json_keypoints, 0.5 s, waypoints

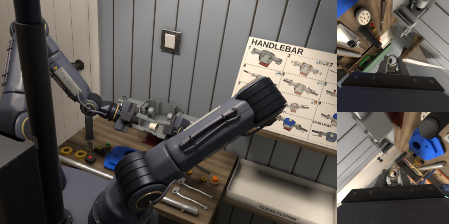R 438 -80 205, 39 86 -32, -65 1 -76, 35. L 436 -45 207, 38 -87 -32, 64 0 77, 27. Base. Camera -473 -458 850, 81 31 -50, 40 -91 9
{"right": {"points": [392.0, -184.1, 243.3, 456.0, -80.5, 225.6, 420.8, -80.3, 183.9]}, "left": {"points": [390.6, 59.1, 245.5, 450.9, -45.3, 224.9, 421.0, -45.1, 189.1]}, "base": [0.0, 0.0, 0.000]}

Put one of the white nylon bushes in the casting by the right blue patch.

{"right": {"points": [391.9, -184.2, 243.1, 445.0, -80.7, 212.1, 432.1, -80.6, 196.8]}, "left": {"points": [387.1, 66.6, 247.8, 452.1, -37.9, 233.2, 412.6, -37.7, 185.9]}}
